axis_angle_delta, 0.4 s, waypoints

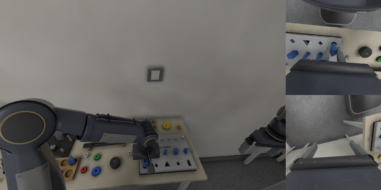R 268 -527 153, 0 0 -100, 19 98 0, 110. L 306 -46 77, 0 0 -100, 2 100 0, 21. Base. Camera 58 -10 659, 79 -7 -60, -9 -100 0

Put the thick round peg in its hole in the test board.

right position: 0.0 0.0 0.0
left position: 0.0 0.0 -0.2; gripper: 0.0
base: 0.0 0.0 0.0
